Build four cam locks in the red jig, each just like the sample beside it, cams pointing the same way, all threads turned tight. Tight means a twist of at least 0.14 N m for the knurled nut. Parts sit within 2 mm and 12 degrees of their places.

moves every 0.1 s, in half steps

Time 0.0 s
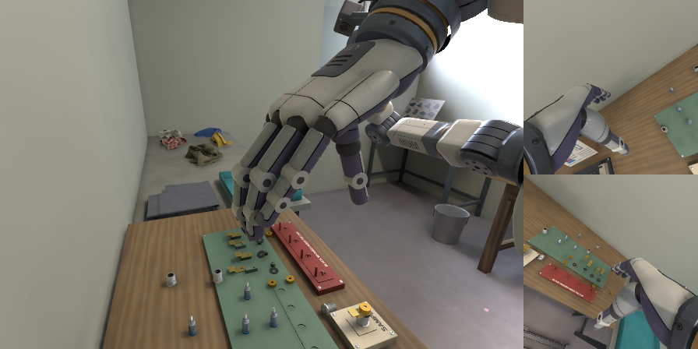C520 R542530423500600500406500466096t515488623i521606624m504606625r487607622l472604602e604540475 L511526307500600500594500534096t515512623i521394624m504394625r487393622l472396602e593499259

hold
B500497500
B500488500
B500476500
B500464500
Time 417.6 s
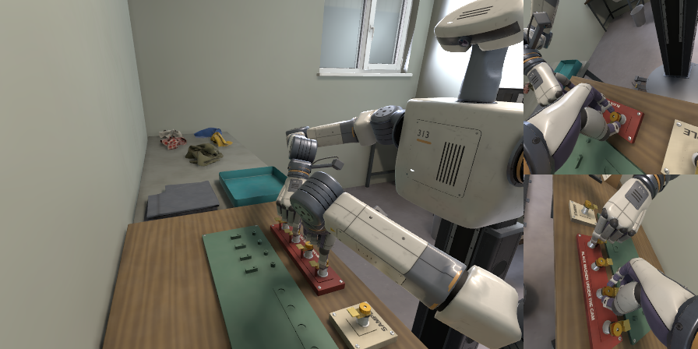C520 R525598411500600501476501403010t515529624i515564626m507544564r491541557l478540552e539559516 L537597378500600499476499403011t515472624i515436626m507456564r490459557l478460552e584569302

R500498500498400499500 L502500501501398502500i500499500m500500502r500500502l501500502
R500500500500394500500i499501500r500500501 L500500500501394502500l500500503
R500500500500388500500m500500505r499499504l500500503 L502502501502390501500m500500506r500499504l501501503e544528483
R501500498498384499500t500499500i500501500m500500503l500499503 L500500500502386501500r500500503l500500502e529540502
R501500498500382500500m499500507r499500506l500501504 L500500500502384501500l500500502
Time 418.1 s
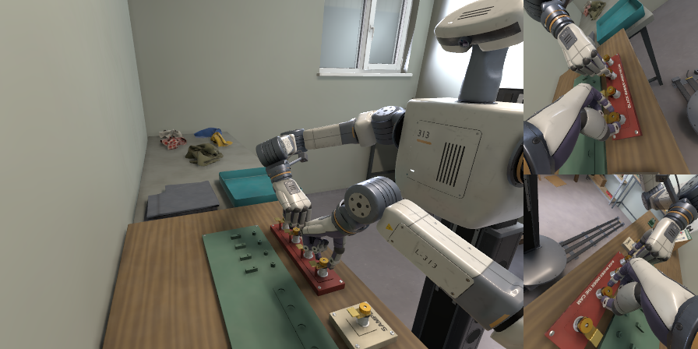C520 R525598411500600500563500422011t515529624i515566626m507544567r490540560l478540554e531560505 L537598378500600499563499422011t515472624i515434626m507457569r490459561l478460555e596574295

R500498500500402500500l501500504 L498498501502404501500m499500502r500500502l500500502
R500500500501446498500m499500505l501500504 L499500502500444500500m499500502r500500502
R500500500502482499500r500500502l501499503 Lr500500502l500500502
R499500502502498501500m500500502r500500502 L500500500m500500502r500500502
R500500500m500500502 Lm500500502r500500502
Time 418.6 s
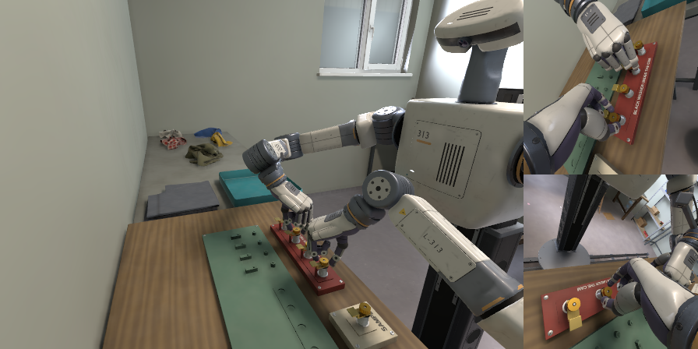C520 R525598411500600500590500457012t515528624i515566626m506543573r490540565l479539559e526561494 L537597378500600500591500457011t515472624i515434626m506457572r490459564l478460558e595578299

Lm500500502l501500501
Ll501501501
Rt500504500i500494499 L500500500500502500500t500495500i500506500
R499500502500502500500
R499500502500508500500t500504500i500494500e502492509 L500500500500508500500t500495500i501507500r500500501
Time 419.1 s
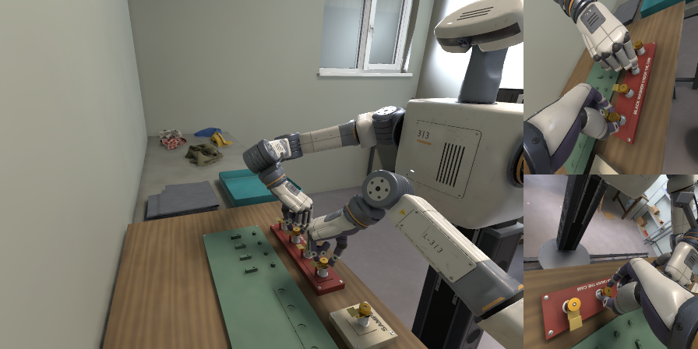C520 R525598411500600500590500457008t515530624i515562625m506543574r490540566l479539559e526561494 L537597378500600500590500457007t515469625i515438626m506457574r490459566l479461559e595578299

R500500500500516500500t500499500i500501500 L500500500500516500500t500499499i501503499
R500500500500538500500t501503499i501496499m500500499 L500502500500538500500t500495498i501507497m500500499r500500499l500500499
R500502500500574500500t501508498i501492497m500500497r500500497l500500498 L501502498500574500500t500491497i501510496m500500497r500500497l501500497
R499502502500602500500 L501500498500602500500
R499500502499614502500t501508498m500500497r500500497l501500497 L500498500500612500500m500500497r500500497l501499497e479478500
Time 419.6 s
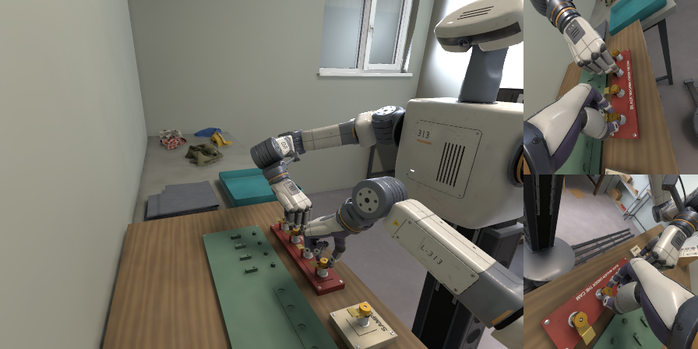C520 R525598411500600501561501421006t515531624i516561625m506544572r490540564l479539558e531560505 L537597378500600499561499421006t516469624i515439625m506456572r490460564l479461557e596573295

R499500502499614502500m500500497r500500497l501501497 L500500500501614498500m500500497r500500497l500500497
R500500500498608501500m500500497 L500500500501610498500i501509498m500500497
R500500500498604499500i501492498m500500497r500500497l500500498e528502535 L500498500500606500500m500500497r499500497l500500498
R500500500498600499500m500500497r500501497l500500498 L500500500500602500500
R500500500498600499500 L500500500500598500500m500500497r500499497l500499498
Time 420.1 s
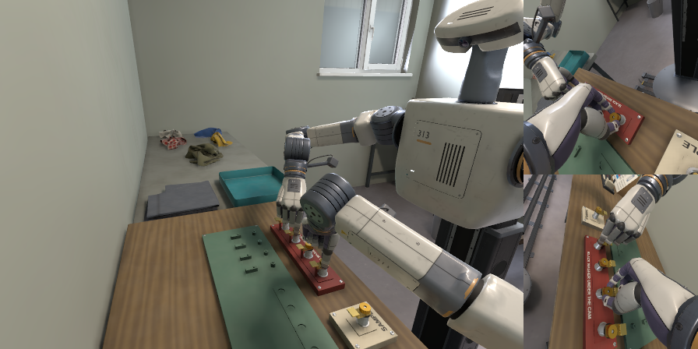C520 R525598411500600501474501404006t515532624i515561625m506544567r490540559l479540554e539559516 L537597378500600499473499404006t515469624i515439626m506456568r490460560l479461554e584570303

R498500499498572501500m500500497r500501497l500501498 L498500499500570500500
hold
Rt502507498m500500497r500501498l500501498 L500500500500508500500m500500497r500499498l500499499
hold
R500500500
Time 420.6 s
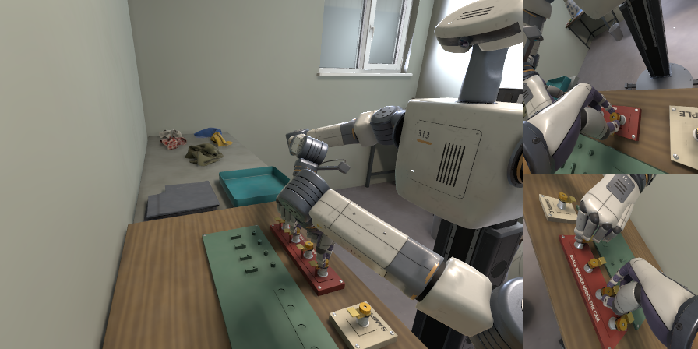C520 R525598411500600499445499416006t515531624i516561625m506544564r490542556l478541551e539561515 L537597378500600500445500417006t515469624i515440626m506456564r490458557l478459552e579568308

Ri501493498m500501499r499502499l500501499 Lm500499499r499499499l500499499
Rt501505499i501496499r500501500 Lt500495499i501505498
Rt500501500i500499500m500500501r500499500l500500501 L500500500500496500500t500499500i500501500m500500501r500500501l500500501
R502502501502482501500t500498500i500502500m500499501l500499501 L500500500500482500500t500502500i500498500m500501501r501501501l500501501
R502502501502446499500t500497500i499503500r500499500 L500500500500446500500t500504500i500496500
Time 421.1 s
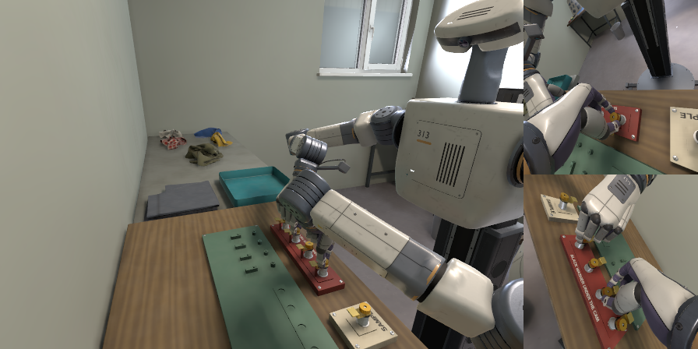C520 R525598411500600500449500414008t515530624i516562625m506544564r490542556l478541551e539561515 L537597378500600500449500414008t515470624i515438626m506456564r490458557l478459552e579569307

R500502500501416498500 L500500500500416500500t500504500
R498498499498402499500t500499500i500501500 L501500498500400500500t500502500i499497500
R499498498498398499500 L501500498500400500500t500499500i499497500m500501503r500501504l501501503
R499498498500394500500 L500500500500394500500t500499500i500499500m500501507
R500500500500388500500i500501500r500500501 L500500500501390502500m500500506r499501503
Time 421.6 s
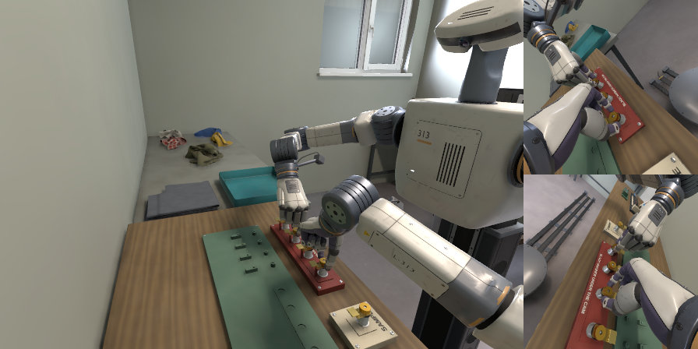C520 R525598411500600501526501403011t515528624i515564625m506544564r490541556l478541552e536559512 L537597378500600499527499404012t515472624i515433626m507457567r491459560l478460554e593572297

R500500500500384500500m500500504r500499504l501499502 L502500501501386502500r499499504l501502503
R502500501500384500500l501498503e454506413 L502500501502384501500m500500502r499500504
R501498498500400500500t500499500i500501500r500499507l501499505 L499500502502400501500m500500502r500499503l500501503
R500500500500440500500m500500506 L498498501502440501500m500500502r500500502
Rl500500502 Lm500500502r500500502
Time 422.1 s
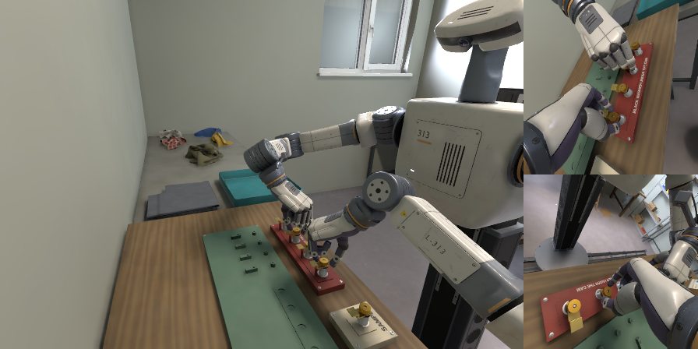C520 R525598411500600500590500456012t515528624i515566626m506543568r490540563l479539556e526561494 L537597378500600500590500456012t515472624i515434626m507457572r490459565l479462558e595576297

Rm500500505r500500502l500500502 Lm500500502l500499501
hold
Rt500503500i500496500m500500502r500500502l501500502 Lt500497500i500505500m500499502l501499501
R498500499500502500500t500504500i500495500 L498502499498502499500t499495500i500506500
R500500500500504500500i500495500 L500502500498504499500i500507499
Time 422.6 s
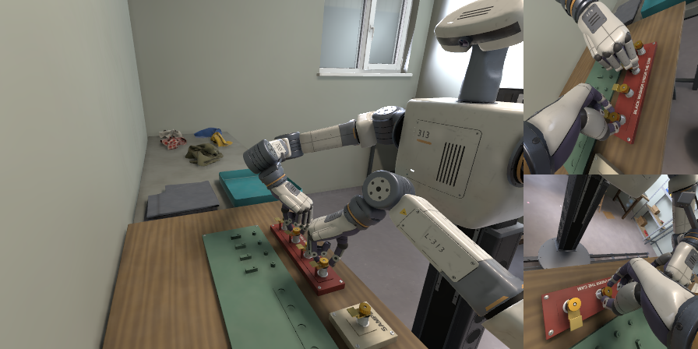C520 R525598411500600500590500457009t515530624i515563626m507543574r490540566l479539559e526561494 L537597378500600500590500457008t515470624i515437626m507457574r490459566l479461559e595576298

R500498500500512500500t500503500i500494500l500500501 L500500500500510500500t500496500i501507499
R500500500500522500500t500499500i500498499 L500500500500520500500t501497499i501505498m500500499
R500500500500552500500t501504499i501495498m500500499r500500499l500500499 L500500500500552500500t501493498i501509498m500500497r500500497l500500498
R500502500500586500500t501509498i501491497m500500497r500500497l500500497 L500502500500588500500t500491497i501509497
R499500502500608500500i501492498l501500497e541482584 L500500500500608500500i502510497m500500497r500500497l501500497
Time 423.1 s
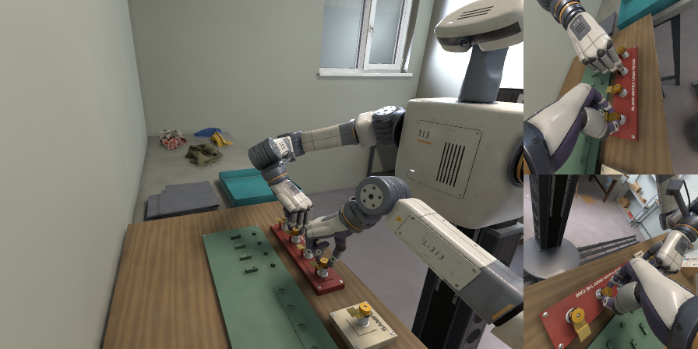C520 R525598411500600501570501429006t515531624i516561625m507543573r490540565l479539558e530561502 L537597378500600499570499429005t516468624i515439626m507456572r490459564l479461558e596573295

R499500502500614500500m500500497r500500497l501500497 L500500500500614500500m500500497r500500497
R499500502498612499500m500500497r500500497 L500500500501612498500m500500497r500500497l501500498e458490526
R500500500498606501500m500500497r500500497l500500498 L500500500501608498500m500500497r500500497l500500498
R500500500498602501500m500500497r500500497l500500498e527518524 L500500500501604498500
R500500500500600500500 L500500500500600500500m500500497r500500497l500500498
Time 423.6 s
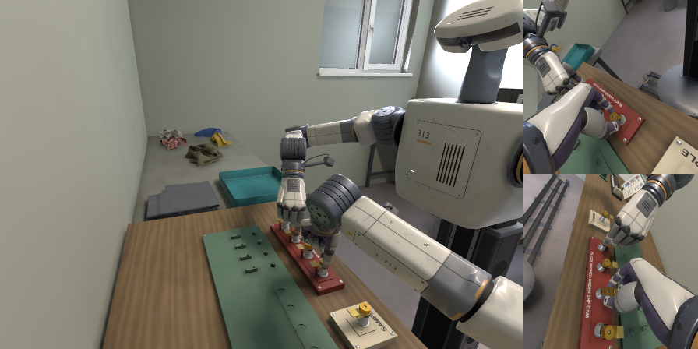C520 R525598411500600501484501401006t514532624i515561626m507544568r491540561l479539555e539558516 L537597378500600499483499401006t515468624i516440626m507456568r490460560l479461554e586569301

R500500500498590499500t502507498m500500497r500500497l500501498 L500498500500588500500
R498498499498558501500 L500500500500556500500m500500497r500499497l500499498
Rm500500497r500501498l500501498
Lm500500497l500499499
Rm500501498r499501499l500501499
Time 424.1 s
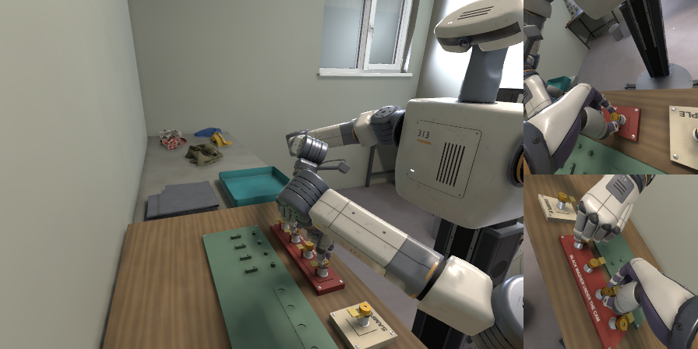C520 R525598411500600499444499417006t515531624i516561626m507544565r491540558l479541552e539562514 L537597378500600500445500417006t515469624i516440626m507456564r490459557l479459552e578567308

R500500500t501507498 Li501508498m500499499r500499499l500499499
R500500500500498500500t501503499i501497499 L498500499500498500500t500496499i500504499
R502500501502496501500t500499500i500501500m500499501r501500500l500499500 L498500499500496500500t500501500i500499500m500500501r500501500l500501500
R502500501502468501500t500497500i499503500 L498500499500468500500t500503500i500498500r500501501l500501501
R502500501502432499500t500496500i499504500e500472515 L500500500500432500500t500504500i500497500
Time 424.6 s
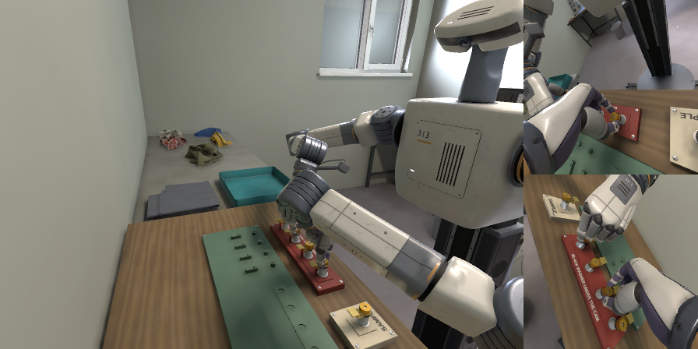C520 R525598411500600500451500413009t515530624i515563626m507544564r491541557l478540551e539562515 L536597378500600499451499413008t515470624i516438626m507456564r490459557l478460552e580567307

R500500500501408498500t500497500 L500500500500406500500
R498500499498400499500t500499500 L501500498499400502500t500501500
R498500499498396499500i500501500m500500502r500499502l501500502 L501500498501398502500
R498500499500394500500r499500504l501498503 L502500501502396501500
R501500498500388500500m499500506r499499503l500499505 L502500501502390501500e541532488
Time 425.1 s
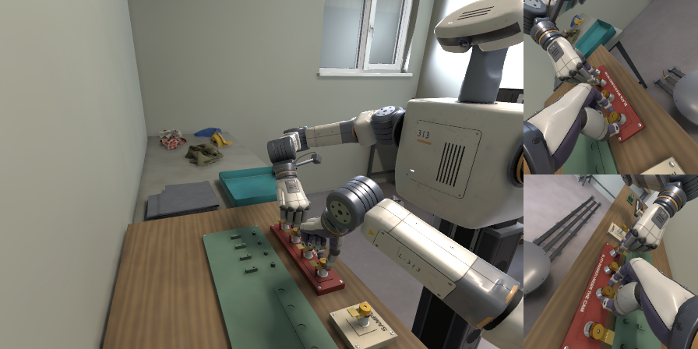C520 R525598411500600501533501406013t515527624i515566626m507543566r491540559l479540553e535559511 L537598378500600499534499406012t515472624i516435626m507456564r490459557l478460552e593570295

R501500498500382500500r499501505 L502500501500384500500i500498499m500502503r500500502l501501503
R502500501501384498500l500500502 L500500500502384501500m500503504r500502503l501501504e503540526
R500498500501414498500m500500502r500501503l501500502 L498498501501414502500m499500506r500502503
R500500500500458500500m500500502r500500502 L498500499501458502500m499499506r500501503l500500503
Rm500500502l500500502 L500500500l500500503
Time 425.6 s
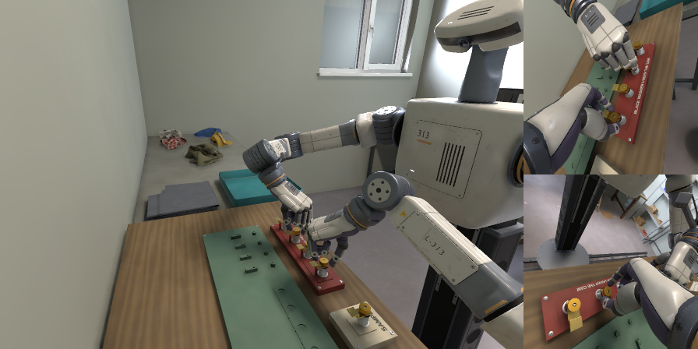C520 R525598411500600500590500457012t515527624i515567626m506543571r490541564l479539558e526561494 L537597378499600500590501456012t515472624i516433625m506457570r491461561l479461556e596578298

Rm500500502r500499501 L500500500498498499500r500500502l500500502
R500500500m500500502 Lm500500502r500500502l500500502
Rm500501502r500500501
Rt500504500i500494500l501500501 Lt500496500i500503500m500500502r500499503
R500500500500502500500 L500500500500502500500
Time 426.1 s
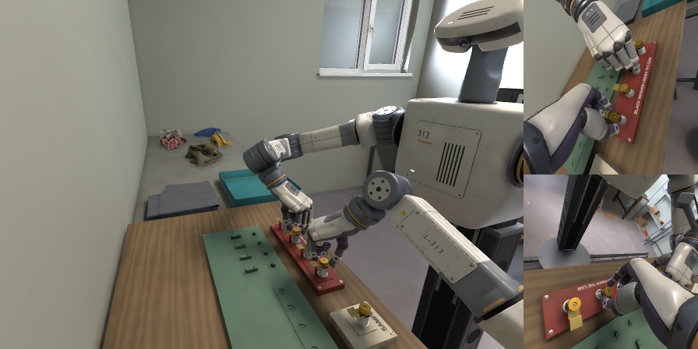C520 R525598411500600500590500457011t515528624i515565626m506543574r490540566l479539559e526561494 L537597378499600500590500457011t515471624i516434625m506457574r491461564l478461559e595578299

R500500500500508500500t501504500i501493499 L500502500500508500500t500496500
R500500500500516500500t501504500i501495499 L500502500500516500500t500496500i500503500
R499500502500532500500t501502500i501495499 L500500500500532500500t500501500i500503500
R499500502500566500500t501507498i501491498m500500497r500500497l500500498 L500500500501566498500i500503500
R499500502500596500500t500508497i501490497e537488577 L500500500499596498500t500497499i500501499
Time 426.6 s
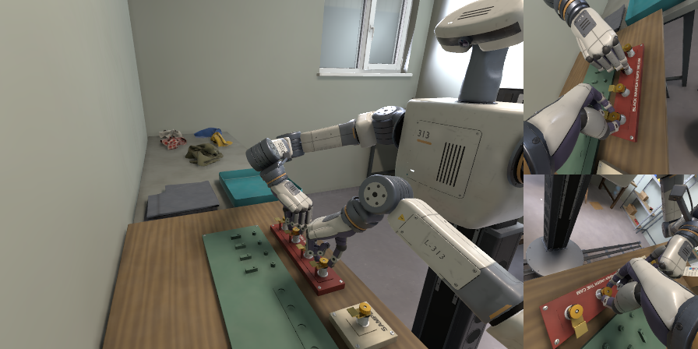C520 R525598411500600500577500437007t515531625i516561626m506544574r490540566l479539559e529561500 L537598378500600499577500437007t516469624i516437625m506457574r491460566l478461559e597576296

R499500502500612500500t501509497i502489497m500500497r500500497l501500497 L500500500500612500500t500492498i500505498m500500498r499500498l501500499
R499500502498616499500m500500497r500500497l501501497 L499500502502614501500t500490498i501507498m500500497r500500497l501500497
R500500500498612499500m500500497r500500497 L499500502502610501500t500493498i501508498m500500497
R500500500498604499500i501490497m500500497r500500497l500500498e529502537 L499498502500606500500m500500497r500500497
R500500500499602502500t502509498m500500497r500500497l500500498e519520515 L501500502501604498500m500500497r500500497l501500498
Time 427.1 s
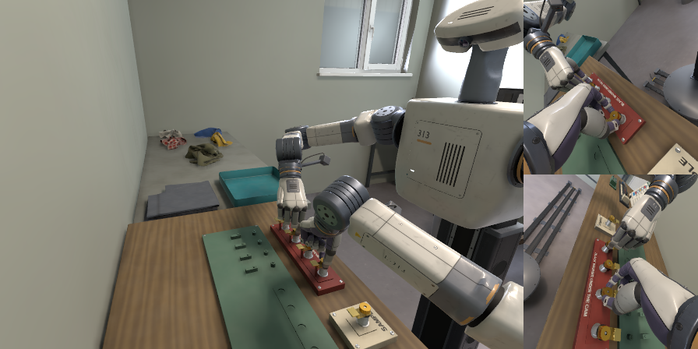C520 R525598411501600500494500400006t514531624i517560626m506544569r490540561l479540555e538558516 L536598378499600499494499400005t516467624i515437625m506457571r491460563l479461556e588570300

R500500500499602502500 L501500502501602498500m500500497l501499498
R500500500499578502500m500500497r500501497l500501498 L502498501500576500500m500500497r500500497l500500498
R500498500499540502500 L500498500500538500500m500500497l500500498
Rm500500497l500501498 Li501505499m500500497r500499497l500500498
Rr499501499 Lt499496499i501502499r499499499l500499499
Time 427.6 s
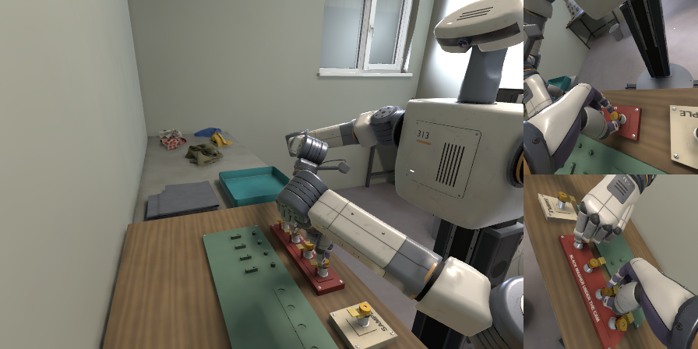C520 R525598411500600500444500417006t515531624i516560626m506544565r490541557l479541552e539563514 L537597378500600500445500417005t516468624i515438625m506457566r491460559l479460553e578568308

Lt499497499m500499500r499498500
Rm500501499r500501499l500501499 Li500503499l500500501
Lm500500502r500499501
R502500501
hold
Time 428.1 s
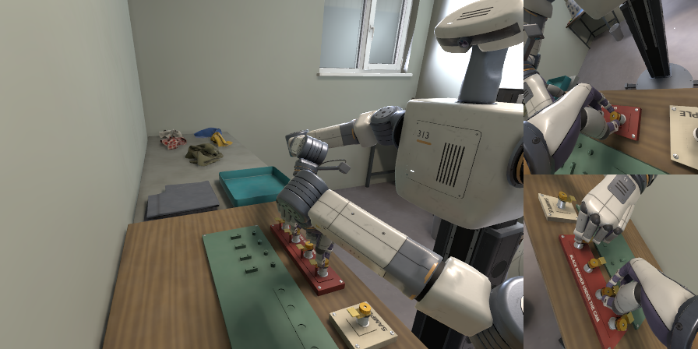C520 R525598411499600500445500417007t514531624i516560626m506545563r490542556l478542551e538563514 L537597378500600500445500416006t515468624i515437625m506456567r490458559l478460554e578568308

hold
R501500502t503509498i501491497r499501500 Lt500497500r500500501l500500501
R501500502501498498500t501504499i500496499 L502500501500498500500t500499500i500501500
R502500501501490498500t500499500i500501500r500499500 L502500501500490500500t500501500i500499500r500500499l500500499
R502500501500458500500t500497500i500502500r501499500e504476516 L500500500499458502500i500499500r500500499l500500499
R502500501500424500500t500495500i500503500 L500500500499424502500t500501500i500499500
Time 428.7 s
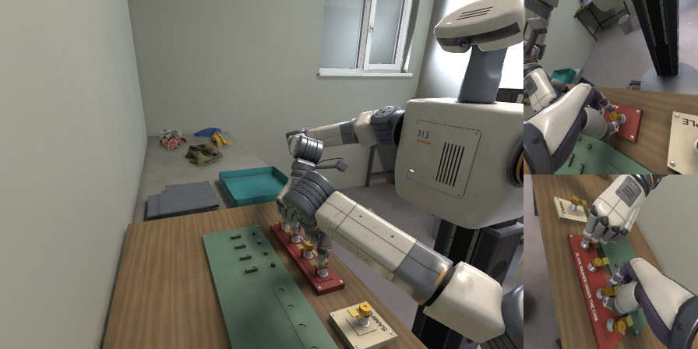C520 R525598411500600500461500408010t514529624i516563626m506545563r490542556l478542551e539561515 L536598378500600499461499408008t515469624i515435625m506456567r490458559l478460553e580568306

R499500502500404500500i500503500 L501500498500404500500
R500500500500398500500t500499500 L501500498502398501500
R498500499498396499500 L500500500502396501500
R501500498498390499500 L502500501500392500500t500501500r500500501l500500501
R501498498500386500500i499501499m500499504r500498502l500499501 L502500501500388500500t500502500m500500502r500501503e533518484
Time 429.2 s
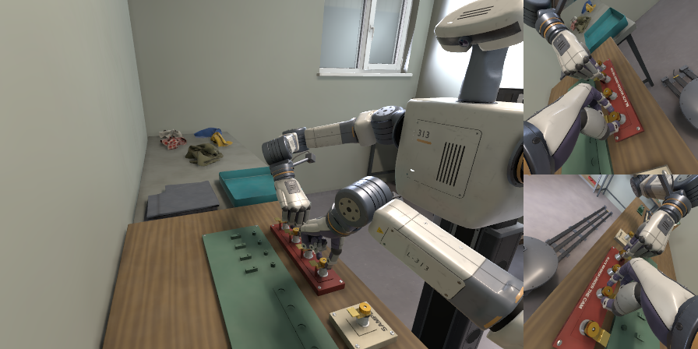C520 R525598411500600500548500412013t514527624i516565626m506545563r491542556l478542551e535559510 L537598378500600499548499412009t515470624i515435625m506456568r490459560l478460554e594571295

R501498498500382500500m500498507r499499506l500498505 L502500501502384501500r500502503l500500503
R500500500501390498500m500499507r499499505l500498504 L500500500501390502500m500500502r500501503l501500502
R500500500501428498500l501499506 L498498499501428502500t500501500m500500502r500500502
R499500502502468501500m500501503r500500502 L498500501500468500500i500499500m500500502r500500502l500500502
Rm500500502r500500502l501500503 Lm500500502r500500502l500500502
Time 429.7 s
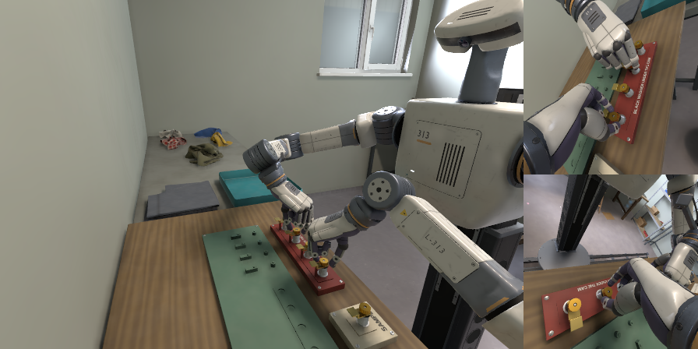C520 R525598412500600500590500457013t515527624i515567625m507544571r490540562l479539558e526561494 L537598378500600500590500457011t515472624i515434625m507457571r490460564l478460557e595576297

Rm500500502r500500502 Lm500500502r500500502
Rm500500502r500500502l500500501 Lm500500502
Rr500500502 Lm500500502r500500501l500500501
Rt500504500i500496500m500500502r500500502l500500501 Lt500495500i500503500m500500502r500500501l501501502
R501500498500502500500 L500500500500502500500
R499500498500506500500t500504500i500495500 L500500500500506500500i500504500
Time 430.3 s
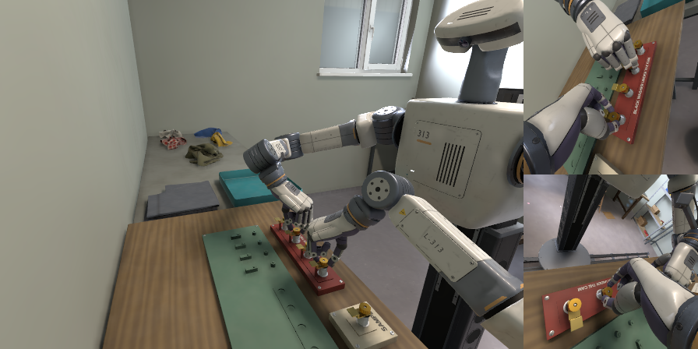C520 R525598411500600500590500456008t515530624i515564625m507544574r490540566l479539559e526561494 L537598378500600500590500456007t515468624i515436625m507457574r490460566l479461560e595576298

R498500499500514500500t500504500i500495500 L501500498500512500500i500504500
R500500500500524500500t501500500i500499500 L498500499500524500500t500501500i500504500
R500502500500550500500t501504499i501495498m500500498r500500499l500500499 L498500499500550500500t500496499i500503499l500500499
R500502500500578500500t501507498i501492497m500500497r500500497l501500497e529490566 L500500500500578500500t501491498i501506498m500500497r500500497l500500498
R499500502500594500500m500500497 L500500500500594500500t501490497l501500497
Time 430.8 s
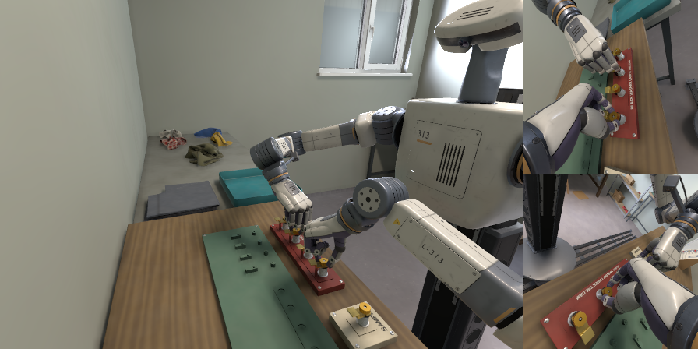C520 R525598411500600501564501423006t515532624i515562625m507544572r490540564l479539558e530561502 L537598378500600499565499424005t516467624i515438625m507457573r490460565l479461558e596573295

R499500502498600501500t501508498m500500497r500500497 L500500500500600500500i501507498m500500497r500500497
R498500501498600501500m500500497r500500497l500500498 L498500501501600498500t499492498i501508498m500500497r500500497l501500497
R498500501498598501500t502507498m500500497l500500498 L499500502501598498500m500500497r500500497
R500500500498590499500m500500497r500500497l500500498 L499498502500592500500m500500497r500500497l500500498
R500500500498578499500t502505499i501494499m500500497r500501497l501501498 L500498500502580501500m500500497r500500497l500500498
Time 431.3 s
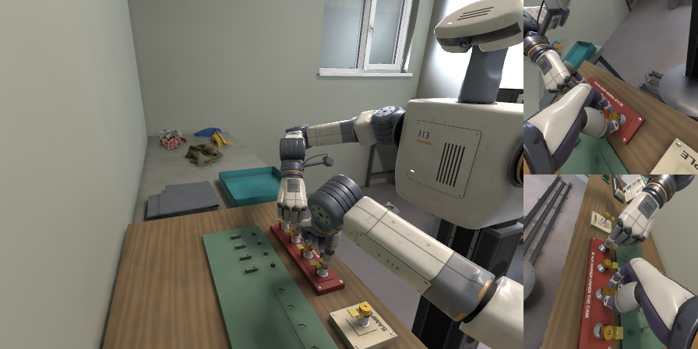C520 R525598411500600500488500401006t514532624i515562625m507544568r490540560l479540555e538558516 L537597378500600499488499401005t516467624i515438625m507457568r491460560l479461555e588569299

R500500500500550500500t502502499i501497499m500500497l500501498 L500500500502550501500
Ri500498499r500502499 L500500500m500500497r500499497l500499498
R500500500500504500500m499500500r500501501l500500501
Rm499500502
Lm500499498r499499499l500499499
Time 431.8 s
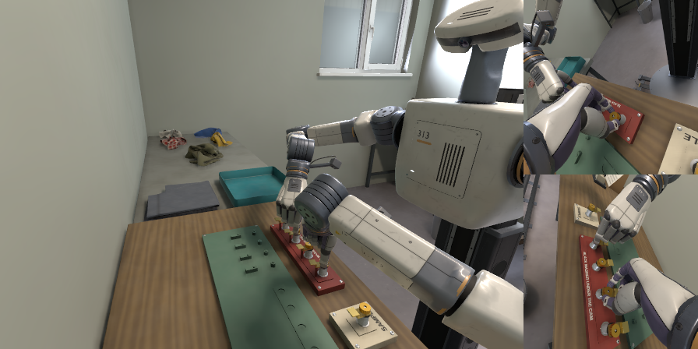C520 R525598411500600500473500404007t515531624i515562625m506544567r490542559l479540554e539558517 L537597378500600500473500404005t516467624i515438625m507456565r491459557l479460552e584569302

Rt500501500i500499500m501500500 Lt500496499i501504499m500500499r500499500
R500500500500496500500t499500500i500499500m501500499r500500499l500500499 L500500500498496499500t500499500i500499500m500500501r500500501l500500501
R500500500500476500500t500498500i500501500 L500500500498476499500t500502500i500498500r500501501l500501501
R500500500502440501500 L500500500500440500500t500504500i500496500r500501500
R500500500502414501500 L500500500502412501500
